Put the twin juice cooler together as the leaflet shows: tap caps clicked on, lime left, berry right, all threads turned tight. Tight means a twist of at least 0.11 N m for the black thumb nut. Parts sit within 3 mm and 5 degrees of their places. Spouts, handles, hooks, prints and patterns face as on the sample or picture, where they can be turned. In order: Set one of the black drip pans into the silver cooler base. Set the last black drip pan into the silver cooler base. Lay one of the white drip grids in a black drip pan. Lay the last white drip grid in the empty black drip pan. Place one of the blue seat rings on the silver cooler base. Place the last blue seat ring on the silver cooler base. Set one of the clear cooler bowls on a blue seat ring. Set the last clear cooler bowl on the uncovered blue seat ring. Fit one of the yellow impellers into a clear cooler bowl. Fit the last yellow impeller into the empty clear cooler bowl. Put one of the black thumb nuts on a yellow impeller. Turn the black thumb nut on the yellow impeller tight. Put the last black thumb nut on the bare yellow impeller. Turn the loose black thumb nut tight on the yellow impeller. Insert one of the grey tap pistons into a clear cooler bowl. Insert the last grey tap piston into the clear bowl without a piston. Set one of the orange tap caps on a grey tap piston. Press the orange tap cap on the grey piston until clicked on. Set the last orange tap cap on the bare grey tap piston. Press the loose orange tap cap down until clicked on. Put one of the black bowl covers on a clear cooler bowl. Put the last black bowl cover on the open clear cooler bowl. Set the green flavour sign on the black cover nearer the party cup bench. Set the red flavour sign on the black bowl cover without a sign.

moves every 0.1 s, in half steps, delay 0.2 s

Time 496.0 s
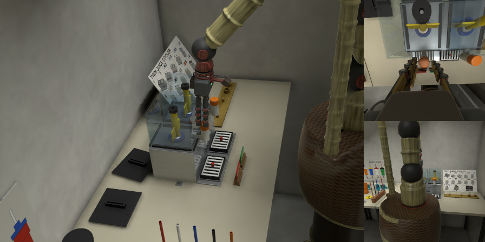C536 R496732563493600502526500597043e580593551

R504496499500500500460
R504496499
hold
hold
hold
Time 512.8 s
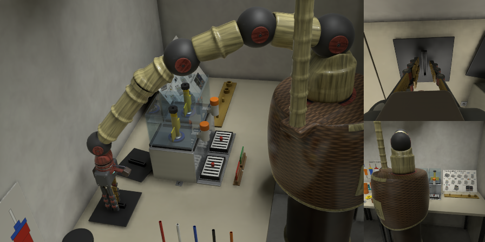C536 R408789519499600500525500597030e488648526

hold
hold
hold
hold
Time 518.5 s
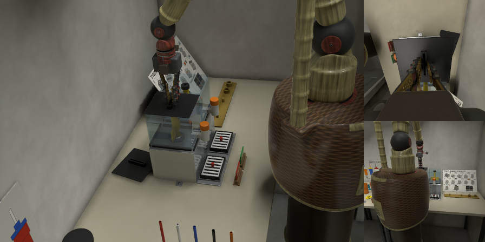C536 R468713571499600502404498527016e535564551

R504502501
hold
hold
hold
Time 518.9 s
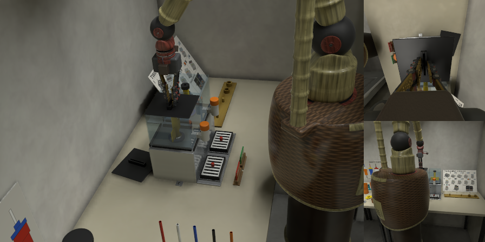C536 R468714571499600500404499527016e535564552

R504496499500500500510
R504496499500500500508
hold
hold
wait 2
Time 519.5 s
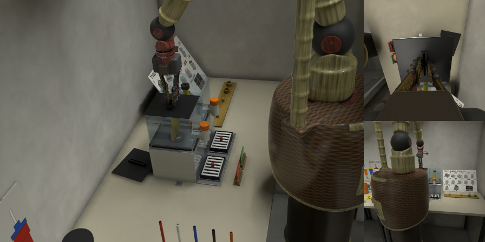C536 R468714571500600500404500527016e535565552

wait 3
R502498501
hold
R504498499
R504498499
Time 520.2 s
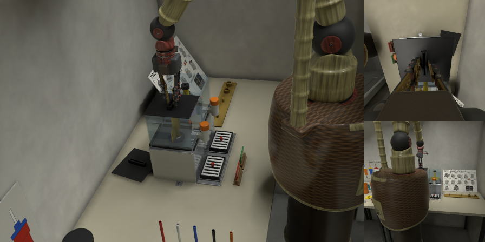C536 R468714571500600500404500527024e534565552

hold
hold
R504482499
R502468501500502500526
R493464502498512499500
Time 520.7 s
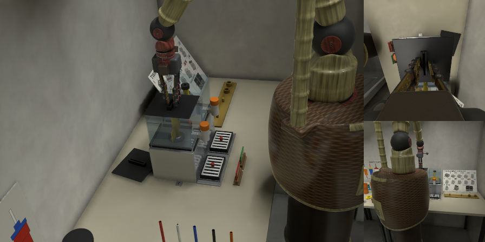C536 R468715571500600500404500527024e534565552

R480470502499526497500
R460472506499546496500
R445476508499564496500
R432484510500580494500
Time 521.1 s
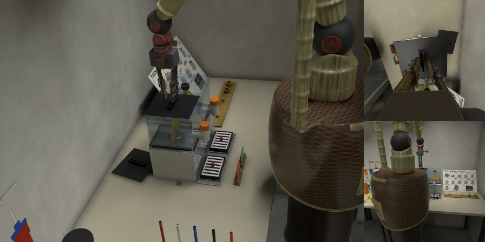C536 R466708571500600500407500537026e536563551

R423494512500590492500
R421504511500592492500
R427514511502588492500
R436528509504580495500
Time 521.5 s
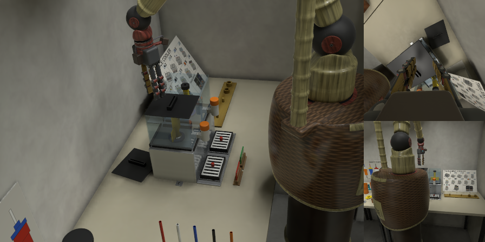C536 R450705574505600498442505582050e526569553

R445542508504570495500
R458566506504554495500
R469588505503540497500
R476606503503534499500
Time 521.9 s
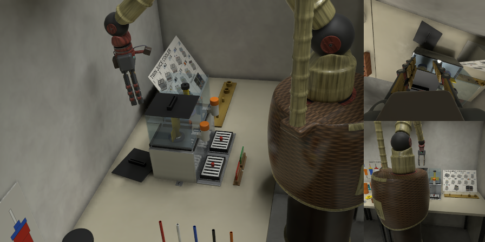C536 R435712576510599496500505600050e513582557

R476616503503532499500
R476620503503532499500
R478620504504530499500
R484618503504524501500
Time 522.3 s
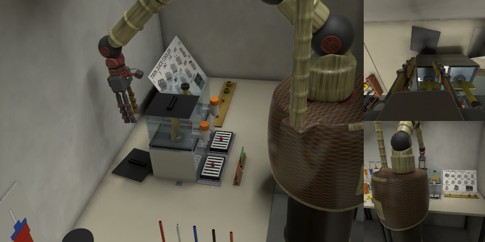C536 R428734577512599494528502596050e502601559

R492616500502516501500
R498610499501508503500
R503602499
R504576499
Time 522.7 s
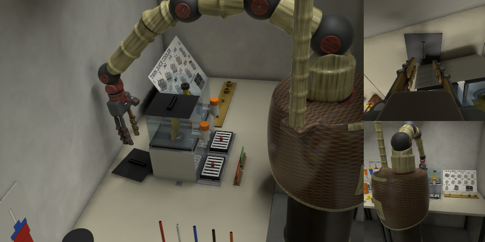C536 R423760578514599494546499589050e494625561

R506552500
R504528499
R507516498
R503502499
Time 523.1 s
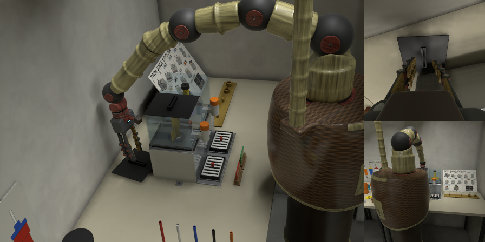C536 R422778578513599494547499589050e492640562

hold
hold
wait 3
R504512499500500500480
R503528499
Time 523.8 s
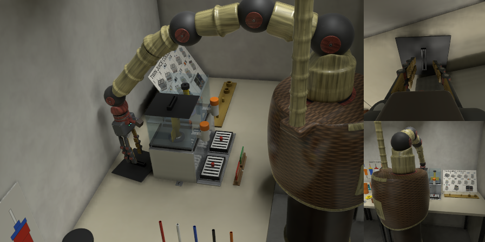C536 R423781578512599494546500589050e492642562

R505534497
R503526499
R504512499
R504500499
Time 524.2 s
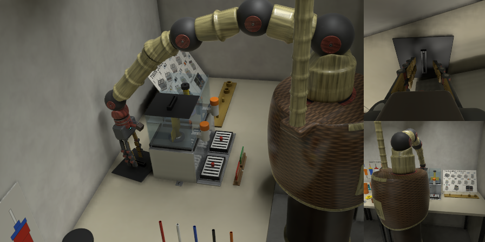C536 R423786577513599494546499589050e492648562

hold
R504496499500500500474
hold
hold
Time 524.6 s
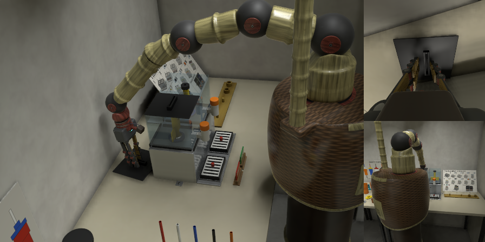C536 R423788577512599494546500589030e492649562

hold
hold
hold
hold
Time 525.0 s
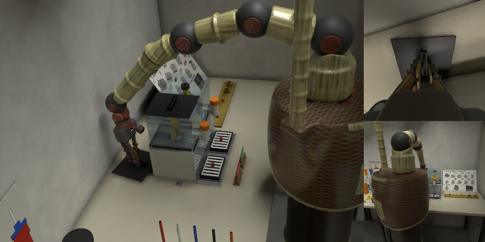C536 R423789577512599494546499589017e492649562

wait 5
R503494499
hold
hold
R504494499
hold
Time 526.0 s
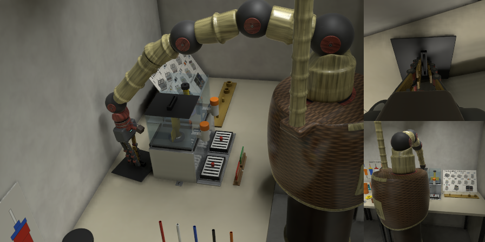C536 R423788577512599494546499589016e492649562

R504492501
R502480501
R497462501
R493436502
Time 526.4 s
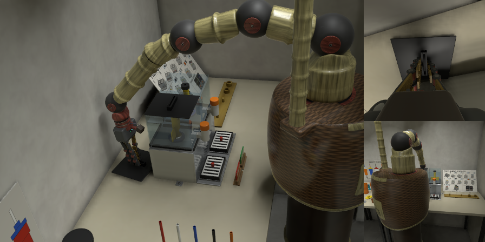C536 R423788577512599494546499589016e492649562

R496414501
R497396501
R502388501
R503382499
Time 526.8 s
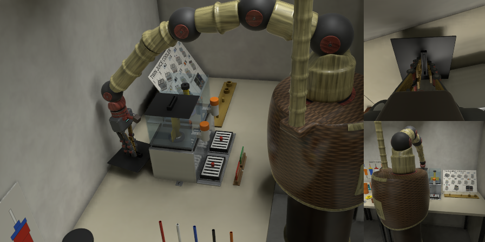C536 R421773578512599494546500589016e492638562

R503382499
R503382499
R502382501
R502382501
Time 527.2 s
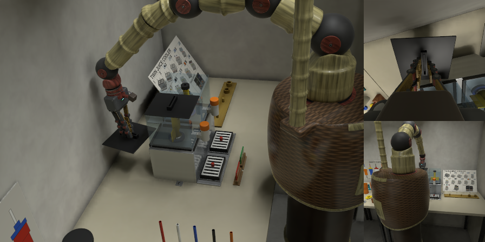C536 R421749578512599494546500589016e495619561

R504384499
R504386499
R506390502500502500500
R508408509500504500500
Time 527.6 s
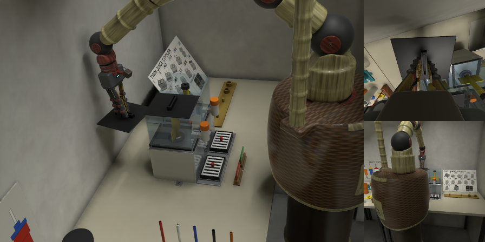C536 R421724578512599494546500589016e501602559

R512428514500508500500
R519452525501516498500
R530468537500524500500
R553482550502538501500
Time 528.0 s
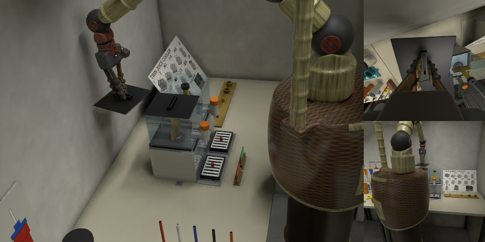C536 R422707580511599494551499586016e506590559

R575488561502550501500
R593490563501560503500
R605492560501566503500
R610494551502568501500
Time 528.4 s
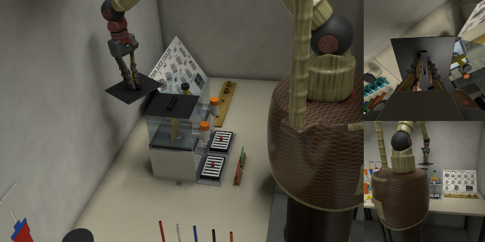C536 R435704592508599492575499566016e514582564

R612498545501568498500
R611498541499568497500
R605498539496564499500
R590502533496552499500
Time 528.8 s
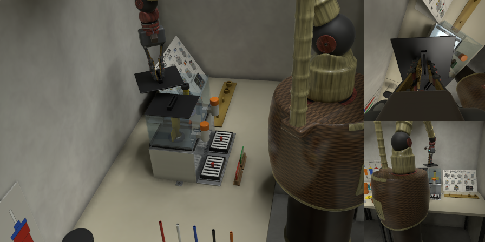C536 R458704603502599490598500519016e529571570

R572508525499542497500
R549516517499530497500
R532522512499518497500
R519518506499510497500
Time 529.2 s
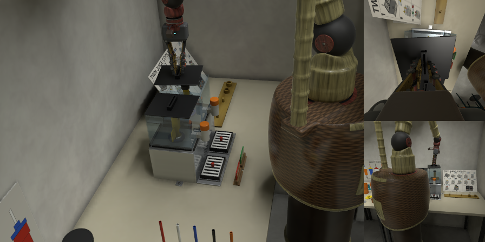C536 R476705610497599487598500481016e541566573

R512510502500504500500
hold
hold
R504496499
